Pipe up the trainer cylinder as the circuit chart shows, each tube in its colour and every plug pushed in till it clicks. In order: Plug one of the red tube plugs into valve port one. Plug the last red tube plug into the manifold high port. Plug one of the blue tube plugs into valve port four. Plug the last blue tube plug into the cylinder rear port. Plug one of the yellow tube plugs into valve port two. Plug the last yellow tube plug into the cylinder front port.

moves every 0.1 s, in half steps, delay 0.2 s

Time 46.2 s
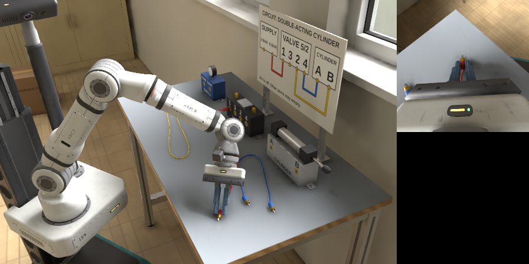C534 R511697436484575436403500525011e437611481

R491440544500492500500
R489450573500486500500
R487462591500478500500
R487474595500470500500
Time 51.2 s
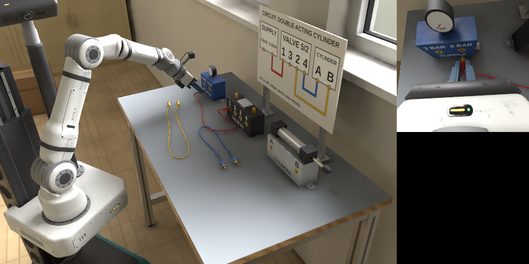C534 R500688611560575526540500408011e411607528

R516500506
R519500507
R522500507
R523500509
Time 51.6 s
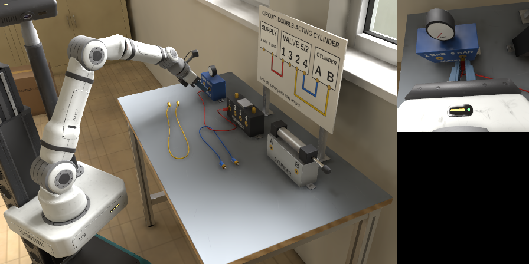C534 R502687613560576526540500408011e413609530

R517500508
hold
hold
R507500503
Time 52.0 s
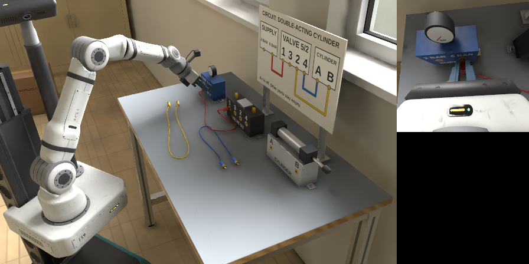C534 R503687613559576525540500408011e414610530

R500500500
R497500499
hold
hold
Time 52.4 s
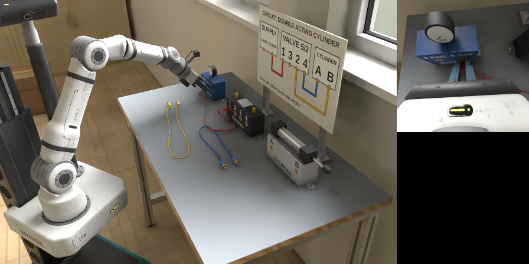C534 R503688613561575526540500408011e413609530

R497498499500500500519
hold
hold
hold
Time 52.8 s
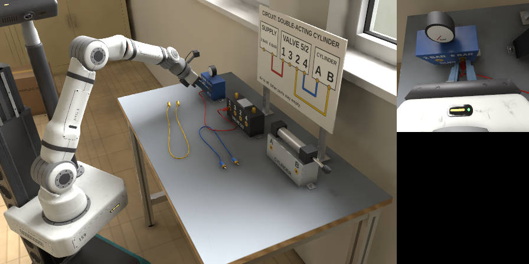C534 R503687613561575526540500408023e413609530

hold
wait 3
R489476491
R477454477500502500500
R480444446501508502500
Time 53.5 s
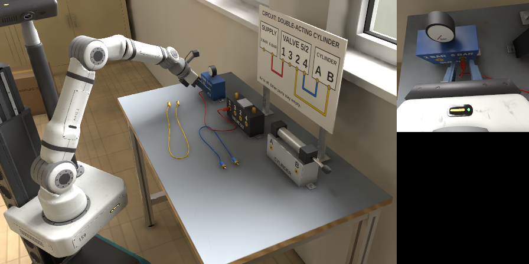C534 R502686612561575526540500408030e412608529

R496452418499514503500
R508466405498524501500
R514480406500534500500
R521492409500540500500
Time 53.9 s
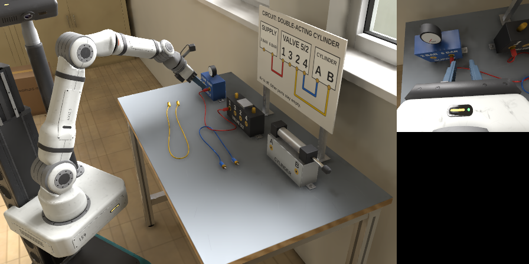C534 R500675597563575520530500405030e406601518

R523494409500540500500
R523498412498538501500
R524500414498538501500
R524502414500540500500
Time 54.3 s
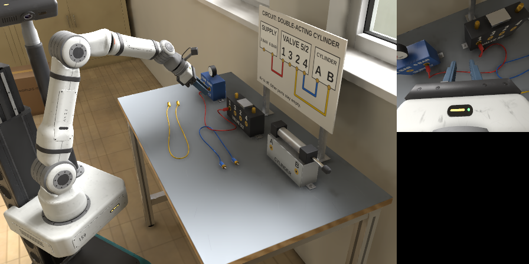C534 R505674578565576502502500400030e405599513

R521504413500540500500
R521506413498538501500
R521508413498538501500
R521510413500540500500
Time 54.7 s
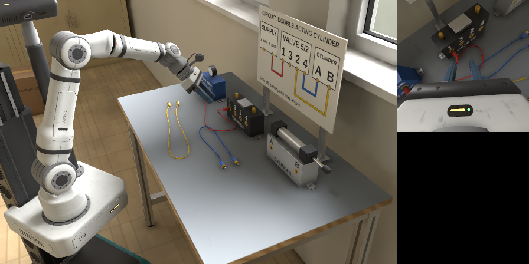C534 R510675559563576483473500404030e407599511

R520510414500540500500
R520510414500538500500
R518512416500538500500
R518514416500538500500
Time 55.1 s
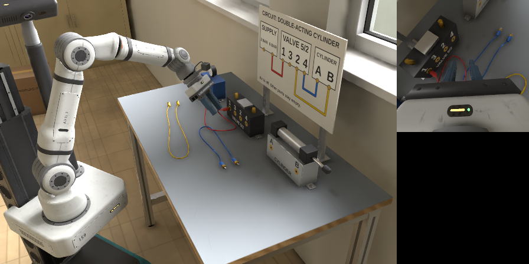C534 R515677540555576466447500415030e411600509

R519516417498538501500
R519516417498538501500
R517516418500538500500
R517516418500534500500
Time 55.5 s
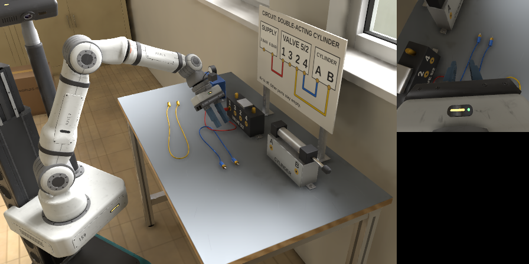C534 R519681522543577452425500434030e417602508

R517518418500528500500
R517516428500520500500
R514512442500512500500
R510508462
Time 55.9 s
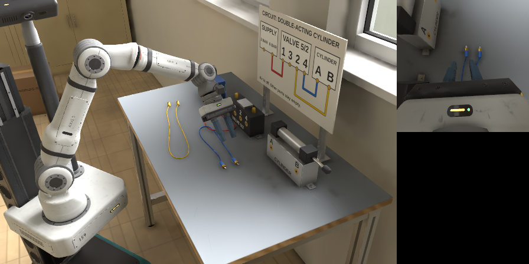C534 R523685504531577444412500452030e424605505

R508506476
R503502486
hold
hold
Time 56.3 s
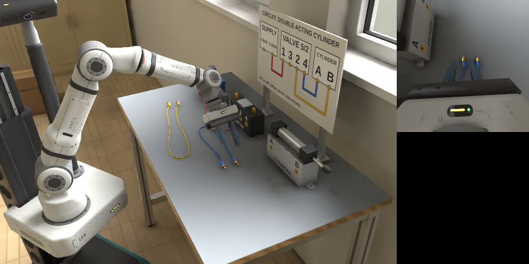C534 R524686499530577444412500453030e425605503

hold
hold
R502520496
R505540489
R507546488
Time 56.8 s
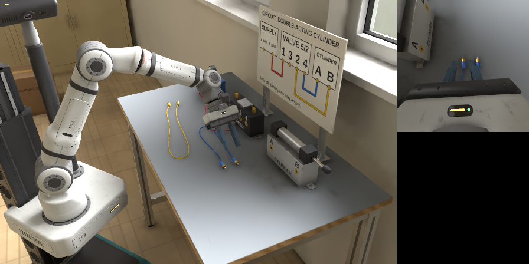C534 R524687499530577444412500453030e426605503

R503540491
R503530493
R501520494
hold
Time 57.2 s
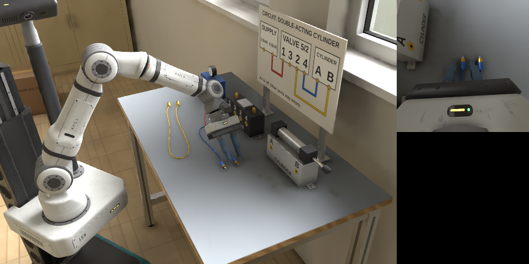C534 R526696496530577444412500453030e429608503

R500502500
hold
R500500500500500500470
hold
hold
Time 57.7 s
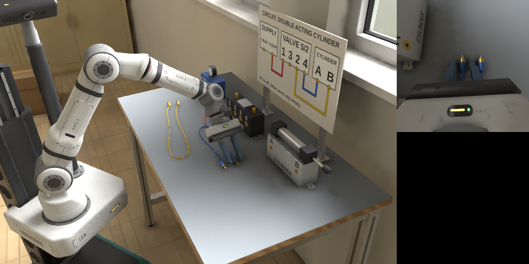C534 R526697496530577444412500453030e430608503

hold
hold
hold
hold
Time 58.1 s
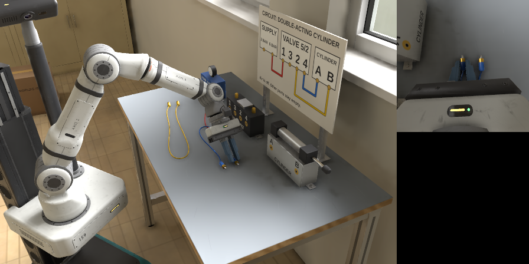C534 R526697496530577444412500453011e430608503

hold
R499474503500496500500
R499450503500490500500
R500444507499480498500
R501456512500470500500
R501466519500464500500
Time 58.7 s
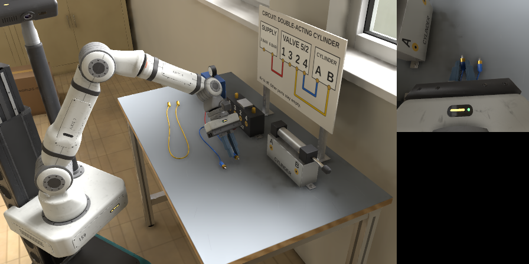C534 R526689497535577446416500446011e425605502

R500470522500462500500
R499478527500462500500
R496482529500462500500
R495488532500462500500
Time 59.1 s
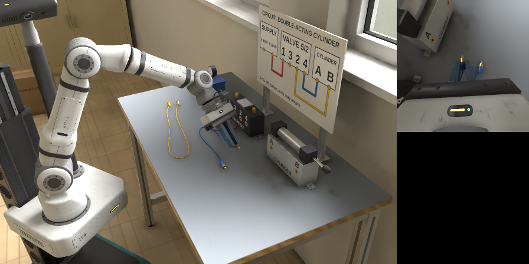C534 R526683502548577458434500425011e416600499

R495492535500462500500
R493494536500462500500
R493496536500462500500
R494500538501462502500
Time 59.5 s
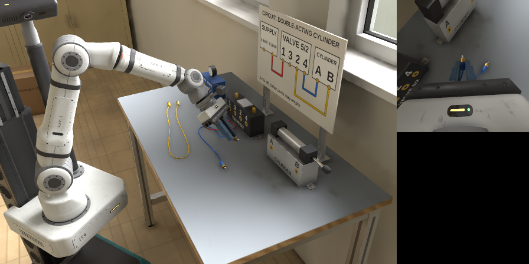C534 R524681509558576472458500409011e410597497

R492502539501462502500
R491502537502462499500
R491504537502462499500
R493508536500462500500
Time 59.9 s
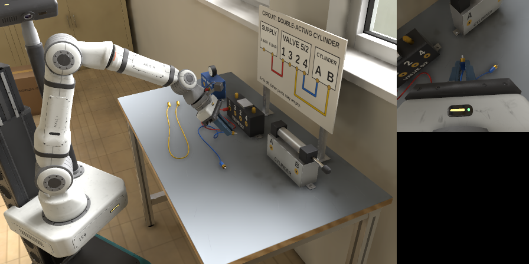C534 R523681517564576490485500401011e406596495

R493512536500462500500
R493512536500462500500
R496512537501462502500
R499514534501464502500
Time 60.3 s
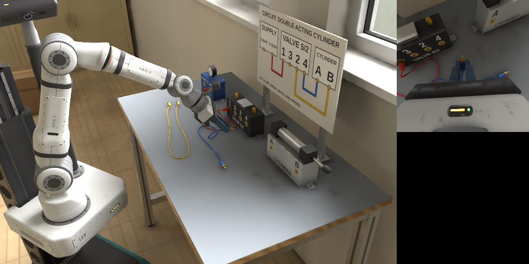C534 R521683526564576510516500401011e404595494

R504514531500468500500
R513514527500474500500
R520514525500480500500
R520512518500488500500
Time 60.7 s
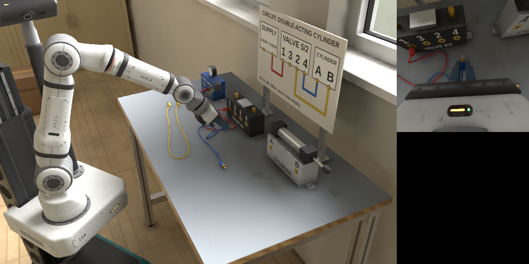C534 R522686532560577523535500406011e408597495

R514510510
R509504503
R504502502
hold
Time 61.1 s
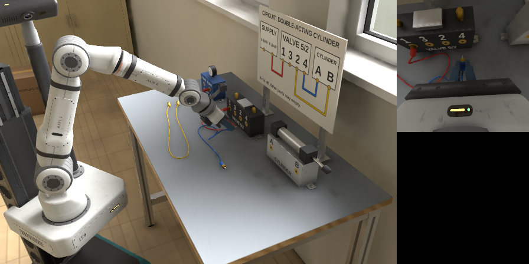C534 R526688534559577526540500408011e412598496

hold
hold
R519496507
R537492511
R539494512
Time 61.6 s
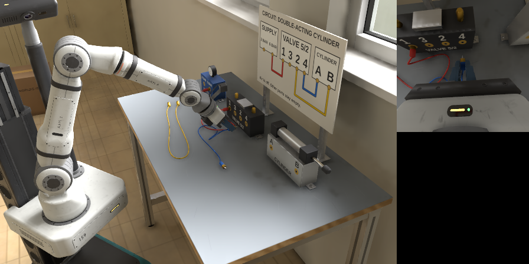C534 R526688534559577526540500408011e414599496

R531496510
R523496509
R517500508
R516498506
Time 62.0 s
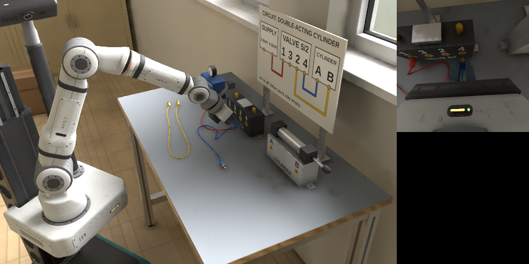C534 R534687537559577526540500408011e419601498

R517498508
R520498508
R521500510
R516498506
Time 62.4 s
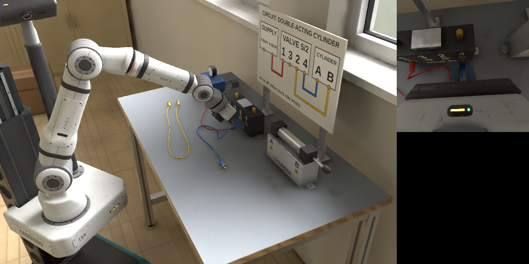C534 R536687538558578525540500408012e421602499

hold
hold
R507498503
R500498500
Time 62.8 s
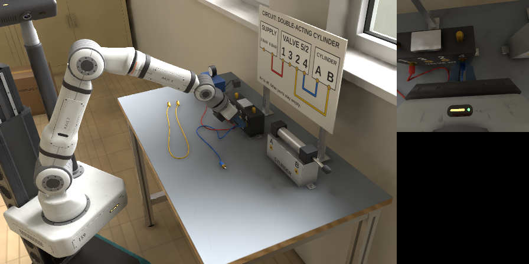C534 R536687538557578525540500408011e421602499

R497498499
hold
hold
R497498499500500500519
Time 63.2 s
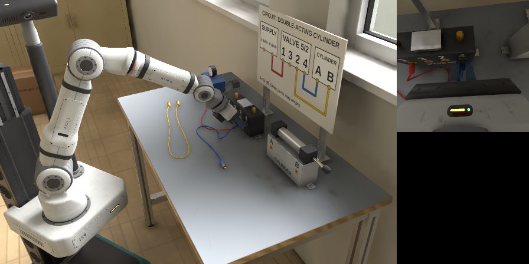C534 R536687538559577526540500408011e420602498

hold
hold
hold
hold
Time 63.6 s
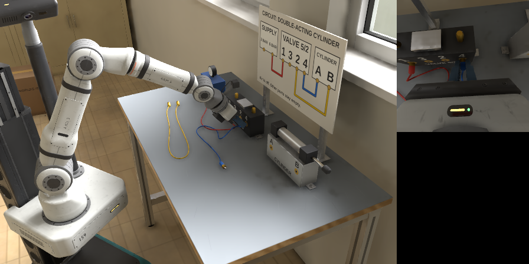C534 R536687538559577526540500408022e420602498

hold
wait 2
R488476493
R476454485500502500500
R469446475499512498500
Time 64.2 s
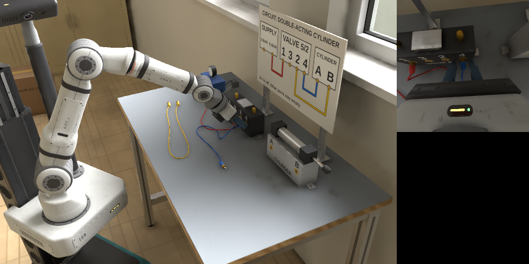C534 R534684537559577526540500408030e419601498

R471458471500524500500
R477470470500534500500
R484480470500536500500
R489488469500538500500
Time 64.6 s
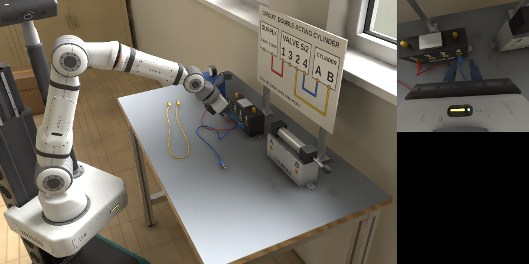C534 R529676532562576516525500403030e409597496

R488492467500538500500
R489494466500538500500
R491496465500538500500
R489500466499538498500
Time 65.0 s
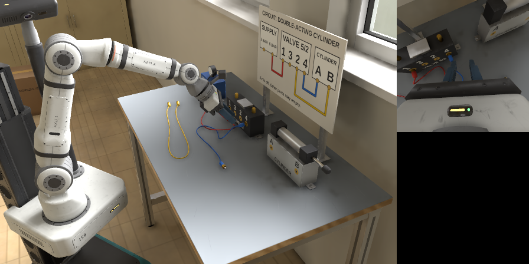C534 R526674524564577497494500400030e406596496

R487502466499538498500
R488504465500538500500
R489506466500538500500
R488508467500536500500
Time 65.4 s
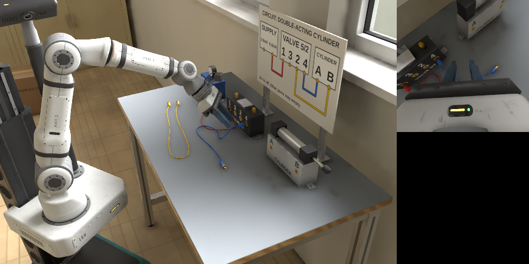C534 R524675516561576479467500406030e406596497

R486510468500536500500
R486510468500536500500
R487512470499538498500
R487514470499538498500
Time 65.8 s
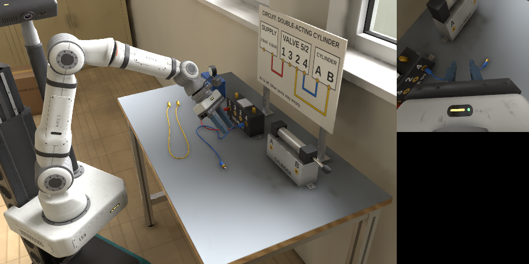C534 R521677509554576463443500418030e409597498

R487514470500536500500
R487514470500536500500
R485514471500536500500
R488516475498534501500
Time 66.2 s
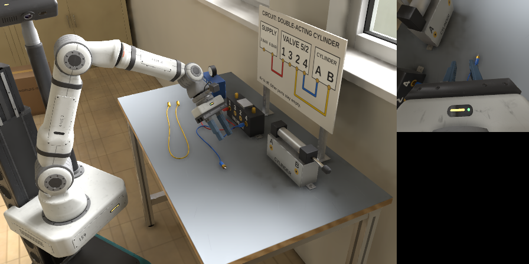C534 R518680504544576451425501434030e413599500

R488516475498530501500
R488516475500524500500
R488516475500518500500
R490514478
